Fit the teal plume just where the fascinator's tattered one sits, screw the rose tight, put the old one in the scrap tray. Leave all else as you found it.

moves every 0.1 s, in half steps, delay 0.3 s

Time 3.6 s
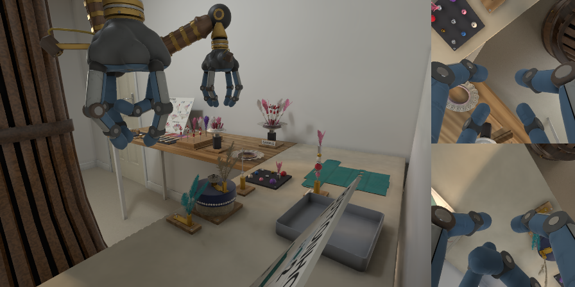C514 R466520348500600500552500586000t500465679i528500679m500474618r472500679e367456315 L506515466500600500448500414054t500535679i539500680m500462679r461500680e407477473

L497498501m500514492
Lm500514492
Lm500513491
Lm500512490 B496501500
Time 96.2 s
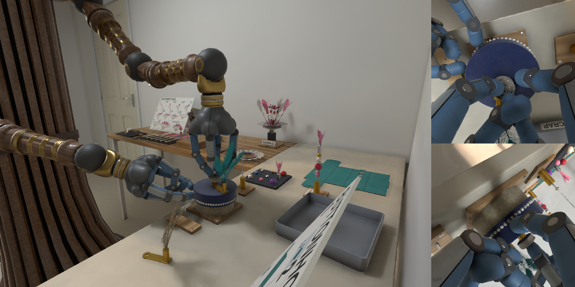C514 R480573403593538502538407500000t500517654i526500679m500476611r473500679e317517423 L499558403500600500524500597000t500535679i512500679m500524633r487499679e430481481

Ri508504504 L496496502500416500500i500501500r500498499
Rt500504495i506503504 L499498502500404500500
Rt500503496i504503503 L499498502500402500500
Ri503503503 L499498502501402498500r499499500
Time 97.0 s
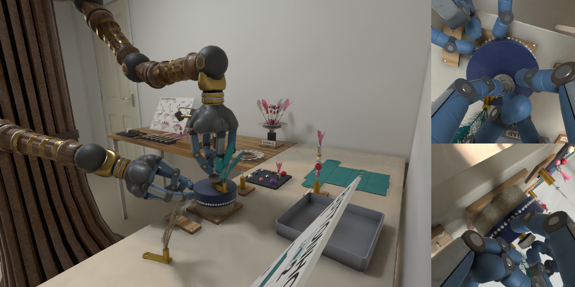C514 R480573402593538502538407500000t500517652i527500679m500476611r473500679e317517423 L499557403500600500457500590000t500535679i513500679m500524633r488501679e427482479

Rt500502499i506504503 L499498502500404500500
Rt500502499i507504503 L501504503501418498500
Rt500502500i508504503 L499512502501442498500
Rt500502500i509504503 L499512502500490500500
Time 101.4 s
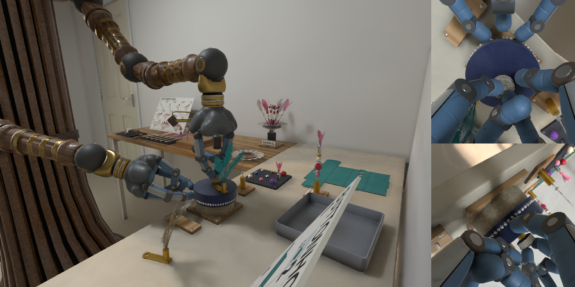C514 R480573403593538502538407500000t500517652i526500679m500476611r473500679e317517423 L499558403500600500435500576000t500535679i513500679m500524633r488500679e427482478

Rt500502500i507505503 L498504503500600500500i498498499r498502499
L498500503500586500500i497498499r497502499
Ri505504503 L499492502500560500500r498502500
Rt500504495i503504503 L501488503500512500500r500500501
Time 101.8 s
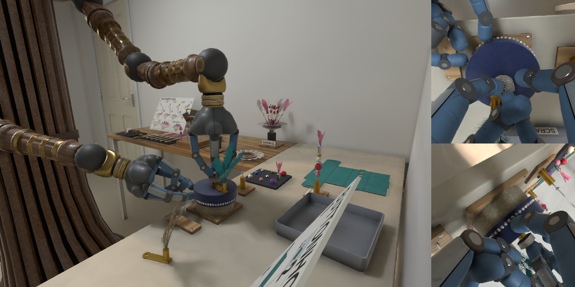C514 R480573402593538502538407500000t500517654i528500678m500476611r473500679e317517423 L499558403500600500505500600000t500535679i513501679m500524633r488499679e429481480

Ri501504503 L499490502500452500500i500501501r501499501
Rt500504495i500504502 L497496501500414500500i502501501r502499500
Rt500503496 L499498502500402500500
Ri502504502 L499500502500402500500i501501500
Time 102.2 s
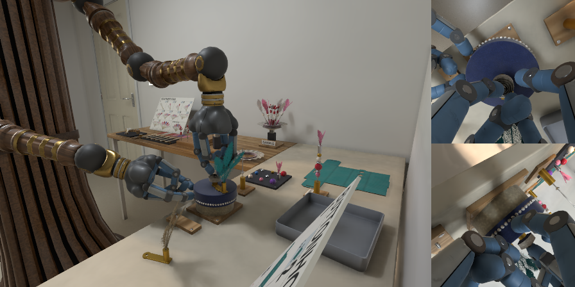C514 R480573402593538502538407500000t500516655i528500678m500476611r473500679e317517423 L499557403500600500544500590000t500535679i510499678m500524633r485501679e431481482

Ri503503502 L499500502500402500500
Ri504503502 L499498502500402500500
Ri505503502 L499498502501402498500
Rt500502499i506503502r500500499 L499500502501404498500
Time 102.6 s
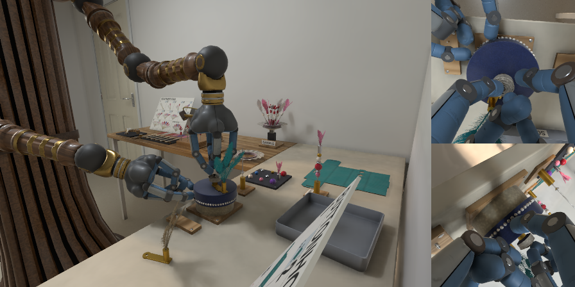C514 R480573403593538502538407500000t500517652i526500679m500476611r473500679e317517423 L499557403500600500475500597000t500535679i512500679m500524633r487501679e428482480

Ri506503503 L499500502500404500500
Rt500502499i506503503 L499498502500402500500
Rt500502500r500500501 L499502502500416500500
Rt500502500i505504503 L499512502500442500500
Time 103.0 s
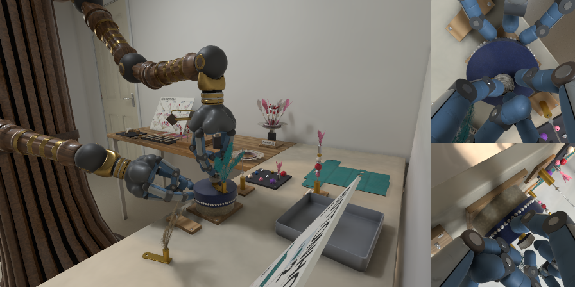C514 R480573402593538502538407500000t500517653i527500678m500476611r473500679e317517423 L499557403500600500415500553000t500535679i512500679m500524633r487501679e425482477

Rt500503498i503504503 L501512503500490500500
Rt500504495i502504503 L501506503500552500500
Ri501504503 L498504503500590500500i501499500r501498500
Rt500504495i502504502 L498504503500600500500r502496500
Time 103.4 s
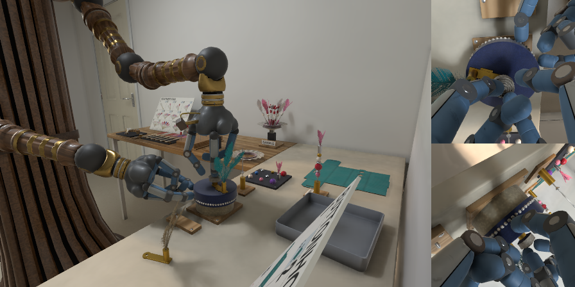C514 R480573402593538502538407500000t500515656i528500678m500476612r473500679e317517423 L499558403499600500400499494000t500535679i512500679m500524633r487501679e423482474

Rt500503496i503504502 L500504504500600500500i502500500r503495500
Ri504504502 L501504503500600500500i501501501r503494500
Ri505504501r500500499 L499504502500600500500i500502500
Ri506504501 L499504502499600502500i499503501r501497499
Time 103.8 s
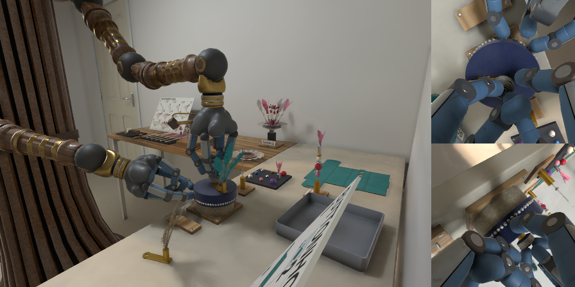C514 R480573403593538502538407500000t500517653i526500679m500476611r473500679e317517423 L499559403500600500411500546000t500535679i512499679m500524633r487501679e425482476

Ri507504501 L499504502499602502500
Rt500502499 L498504503500602500500
Ri505505503r499500501 L498504503500600500500i499499499r499504499
Rt500502499i499505502 L500500504500586500500r499506499
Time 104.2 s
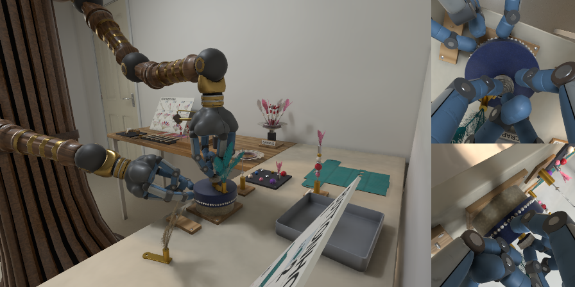C514 R480573403593538502538407500000t500517652i527500678m500476611r473500678e317517423 L499558403500600500468500595000t500535679i513500679m500524633r488498680e428482479

Rt500502500i495505501 L500492504500560500500i499498498r499508499
Rt500502500i493504500 L499488502500512500500i499500498r500503500
Rt500503498i493503500r501500500 L499490502500450500500i500501500r500498501
Rt500504495i495503501r503501499 L499496502500430500500
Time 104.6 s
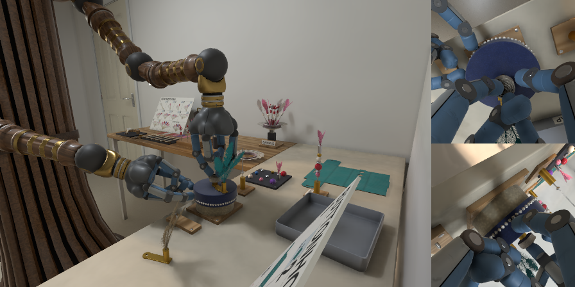C514 R480573402593538502538407500000t500517654i528500678m500476611r472500679e317517423 L499558403500600500538500592000t500535679i513499679m500524633r488500678e430481481

Ri497503501r504501499 L499500502500458500500r501497500
Rt500504495i500502501r505501498 Li500500501
Rt500503496i503502500
Ri505502500r503501498
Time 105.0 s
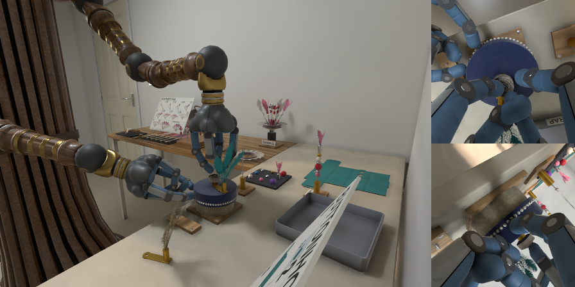C514 R480573403593538502538407500000t500516655i525500679m500476611r472500679e317517424 L499557403500600500518500598000t500535679i512500678m500524633r487502679e430482481

L499498502500484500500
L499498502500446500500
L497498501500414500500
L499498502500404500500
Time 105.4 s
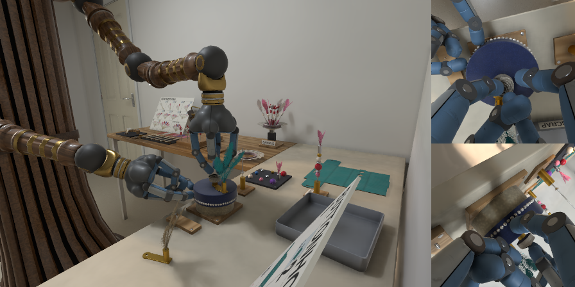C514 R480573403593538502538407500000t500517652i527500678m500476611r476500678e317517423 L499557403500600500513500599000t500535679i512500679m500524633r488500679e429481480

L497498501500404500500
L499500502501402498500
L499500502501402498500
L499500502500402500500
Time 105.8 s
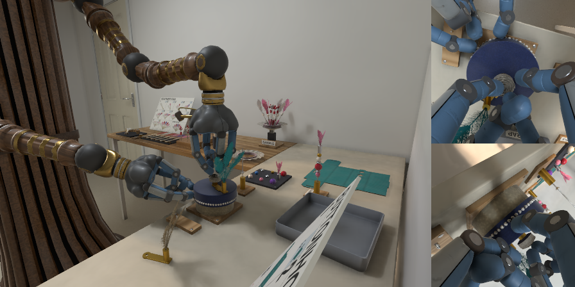C514 R480573402593538502538407500000t500517652i528500678m500476611r476500677e317517423 L499557403499600500457500590000t500535679i512500679m500524633r488500679e427482478

L499498502500402500500
L499502502501418498500
L499512502501444498500
L498512503500490500500
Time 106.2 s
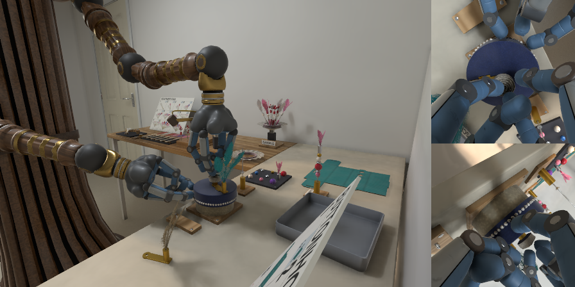C514 R480573402593538502538407500000t500516653i528500678m500476612r476500677e317517423 L499557403499600500407499536000t500535679i512500679m500524633r488500679e424482476

L499504502500550500500
L498504503500588500500i501500500r500499500
L498504503500600500500i501501500
L498504503499602502500r501498500
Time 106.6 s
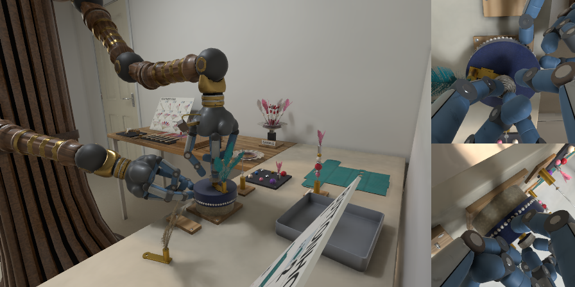C514 R480573402593538502538407500000t500517652i528500678m500476612r476500677e317517423 L499558403500600500400500496000t500535679i512500679m500524633r488500679e423482474

L498504503499600502500i501502500r501497500
L499504502500600500500i501502500
L499504502500600500500i500502500
L498504503499600502500
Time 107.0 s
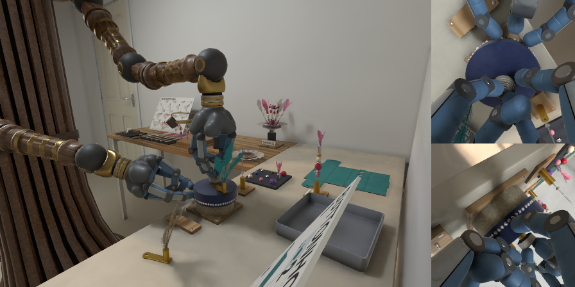C514 R480573402593538502538407500000t500517652i528500678m500476611r476500677e317517423 L499559403500600500422500562000t500535679i513500679m500524633r488500679e425482477

L498504503499602502500i499498500r499501500
L498504503500602500500i498497500r498503500
L498498503500586500500i497496501r498504501
L499490502500560500500i497497500r498503501
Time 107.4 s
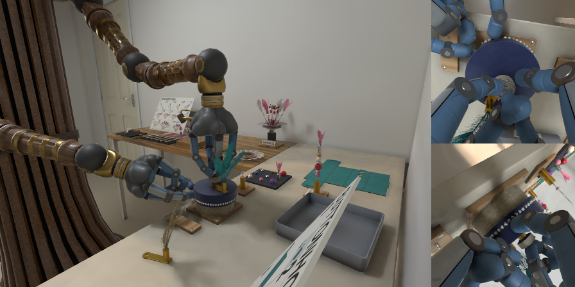C514 R480573402593538501538407500000t500517652i528500678m500475611r477500677e317517423 L499559403500600500486500599000t500535679i513501679m500524633r489499679e428482479

L499488502500512500500i498500500r500500501
L499492502500450500500i500502499r501498499
L499496502500414500500i501503499
L499498502500404500500i502502500
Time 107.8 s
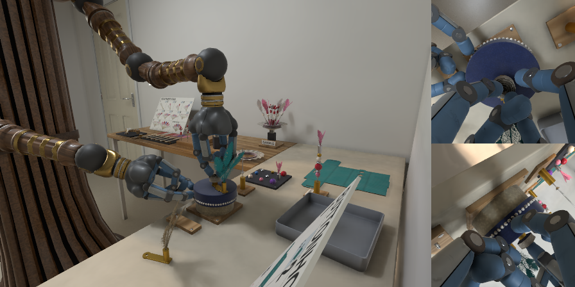C514 R480573402593538502538407500000t500516652i528500678m500476612r477500677e317517423 L499558403500600500547500588000t500535679i511497680m500524633r486502679e430481481

L499498502500402500500
L499498502500402500500
L497500501500402500500
L499500502500402500500
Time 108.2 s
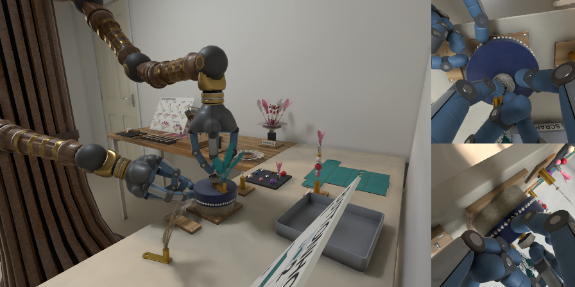C514 R480573402593538502538407500000t500517652i528500678m500476612r477500677e317517423 L499557403500600500494500600000t500535679i511500679m500524633r487501678e428482480

L499498502500402500500
L499498502501402498500
L499500502501404498500e498494489
L499504502500418500500
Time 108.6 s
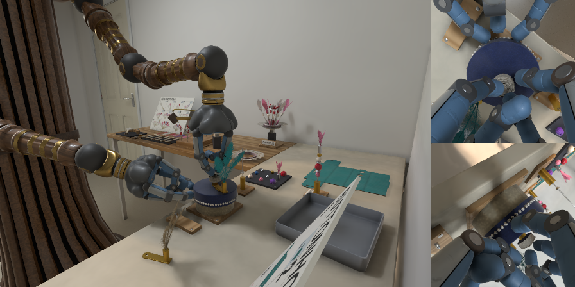C514 R480573402593538502538407500000t500517652i528500678m500476611r477500677e317517423 L499557403499600500427500568000t500535679i512500679m500524633r487501678e425482477

L499510502500442500500
L499512502500490500500
L498506503500550500500
Rt500503497i499500502r495500503 L498502503500588500500r501498501
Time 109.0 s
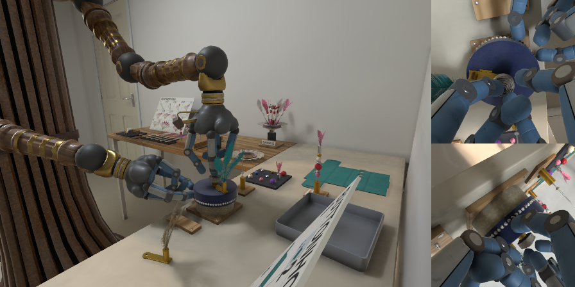C514 R480573402593538502538407500000t500516653i528500678m500476612r477500677e317517423 L499557403500600500400500503000t500535679i512500679m500524633r487501678e424482475

Ri498501502r491499505 L500502504500600500500i501501500r502497501
Ri496501501r489499505 L501502503500602500500i501502500r503496500
Ri497502502r489500504 L499504502499600502500i501502500r502495500
Ri498502501r495501501 L499504502499600502500i500502500
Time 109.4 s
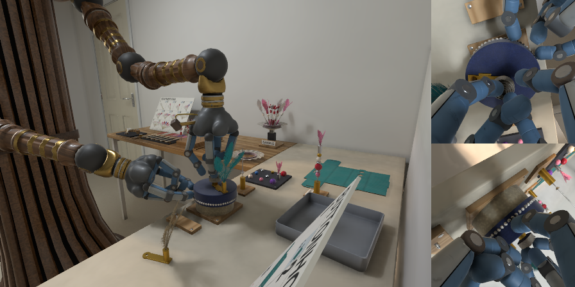C514 R480573402593538502538407500000t500517652i528500678m500476612r476500677e317517423 L499559403500600500404500528000t500535679i512499679m500524633r487501679e425482476

Ri501503502r502502499 L499504502499600502500i498502499r500496499
Rt500502499i504504501r507501497 L497504501500600500500
Ri506504501r508500497 L499504502500602500500i497499499r498503499
Rt500502500i508504501r510500496 L499502502499602502500i497497499r499506499
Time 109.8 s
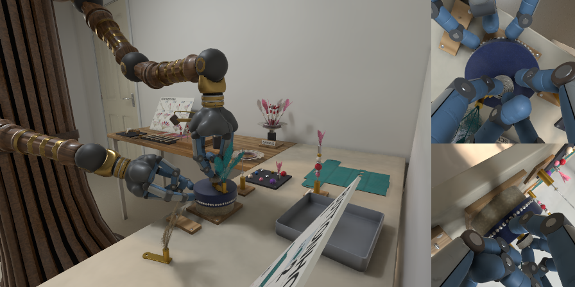C514 R480573403593538502538407500000t500517652i525499679m500476611r465499682e317517423 L499559403500600500450500587000t500535679i514500679m500524633r489499679e427482478

Rt500502500i508504501r509500496 L499498502499586502500i496496499r499507499
Rt500502500i506505502r508500496 L499490502500560500500r501504500
Rt500503498i504504503r504499498 L501486503498512499500i497499499r501499500
Rt500504495i497504502r498499502 L499490502498450499500i500502500r501496501
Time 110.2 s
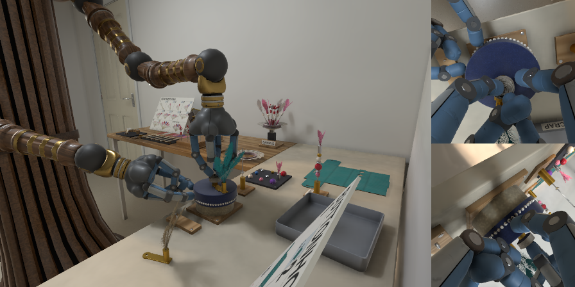C514 R480573402593538502538407500000t500516654i528500678m500476611r473500679e317517423 L499559403500600500525500597000t500535679i512500679m500524633r487501679e430481481

Ri493504501r494500503 L498498503500428500500i502502501
Rt500504495i493504500r492501504 L499498502500458500500
Rt500503496i494503500r489502504 Lr500499500
Ri497503501r487502504 Li501501500
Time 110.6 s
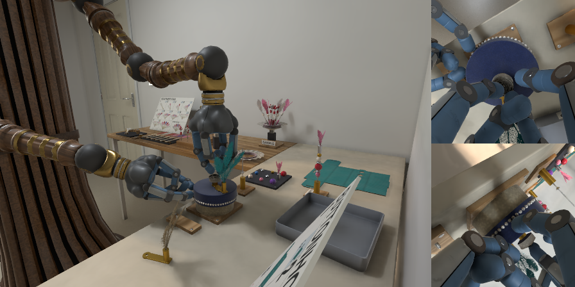C514 R480573402593538502538407500000t500516655i528500678m500476611r479499676e317517423 L499557403500600500531500595000t500535679i510498678m500524633r487503679e430482481

Ri499503501r489503503
Ri502502501r495503501
Rt500502499i505502501r505500499 Li501500500
Ri507502501r508498498 L497498501
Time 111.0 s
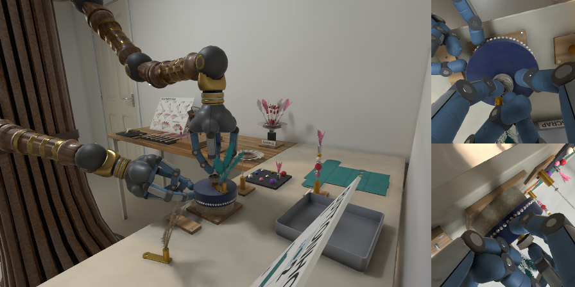C514 R480573403593538502538407500000t500517652i524500679m500476611r468500680e317517424 L499557403500600500513500599000t500535679i511500679m500524633r488501679e429482481

Rt500502499i508503501r508498498
Rt500502499i508503502r510498496
Rt500502500i506504503r513497495 L499500502
Rt500502500i501504502r513497494
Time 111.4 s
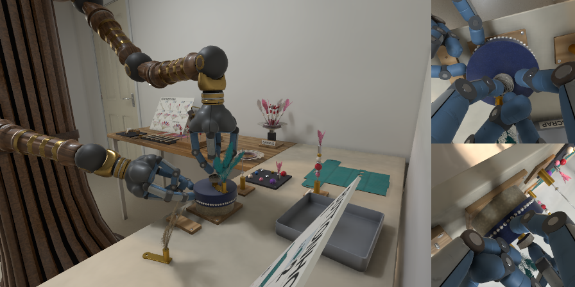C514 R480573403593538502538407500000t500517653i527500678m500476611r467501681e317517423 L499557403500600500513500599000t500535679i512500679m500524633r488500679e429482481

Ri496504501r503500499 L499498502500496500500
Rt500504495i493504500r495501502 L499498502500466500500
Ri493504500r491502504 L499498502500426500500
Rt500504495i493504500r485504506 L497500501500406500500
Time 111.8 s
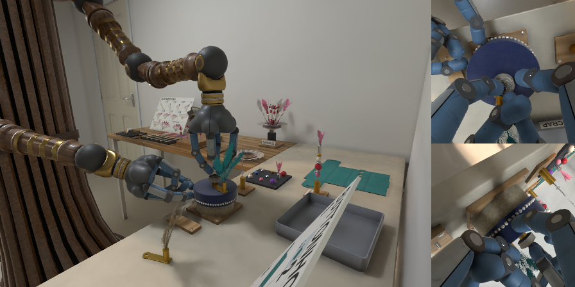C514 R480573402593538502538407500000t500515656i529500678m500476612r480498676e317517423 L499557403500600500513500599000t500535679i512500679m500524633r488500679e429482481

Ri496504501r484505506 L499500502500402500500
Ri499503501r485506505 L499500502500402500500
Ri502503501r492504502 L500498500500402500500
Rt500502498i504502501r503500499 L500498500502402501500
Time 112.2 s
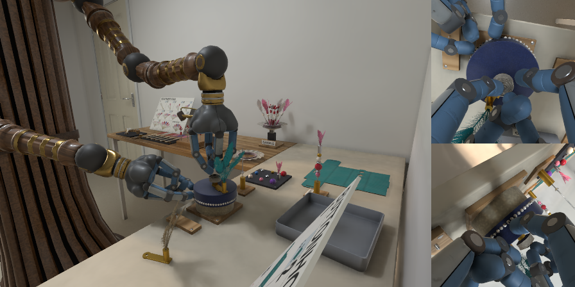C514 R480573403593538502538407500000t500517654i525501678m500476611r474499678e317517424 L499557403500600500466500594000t500535679i512500679m500524633r487500679e427482479

Rt500502499i507502501r510497497 L499500502503404499500
Rt500502500i508502501r510496497 L499502502501408498500
Rt500502500i508502502r508497497 L499506502498428499500
Rt500502500i506503503r511496495 L498512503500462500500
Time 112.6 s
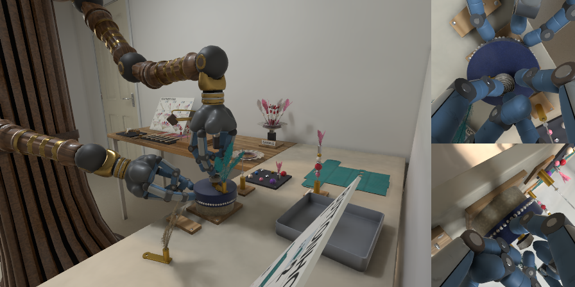C514 R480573403593538502538407500000t500517654i525500679m500476611r462504682e317517423 L499557403499600500410499544000t500535679i512500679m500524633r487500679e425482476

Rt500502498i502503503r510497496 L498510503500522500500
Rt500504495i497504502r502500500 L497504501500574500500
Ri494504501r496502502 L499504502500596500500r499498501
Rt500504495i494505501 L501504503498600499500r499497501
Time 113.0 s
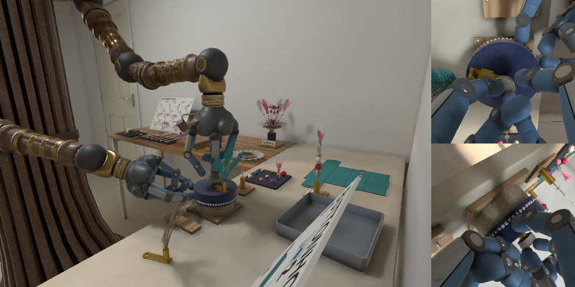C514 R480573402593538502538407500000t500515657i529499678m500476612r474499678e317517423 L499558403499600500400499493000t500535679i512500679m500524633r488500679e423482474

Ri496505501r491503503 L499502502497600501500r499496501
Ri499504501r490504503 L499502502499602502500r499495501
Rt500502498i502504500r490503503 L500502500500602500500r500496500
Rt500502499i505503500r494502502 L500502500500600500500r501498500
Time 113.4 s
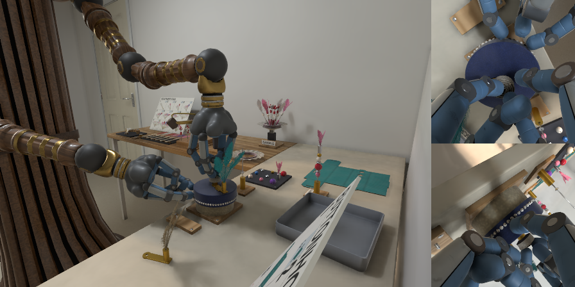C514 R480573403593538502538407500000t500517654i525500679m500476611r476499678e317517423 L499559403500600500416500554000t500535679i512500679m500524633r487501679e425482476

Ri507503500r501500500 L499502502500600500500i499500501r502500499
Ri508502501r507498498 L499502502500600500500r504503498
Rt500504495i507502503 L499500502499594502500r504504497
Ri504503503r510497497 L500494504499572502500i499499500r505505497
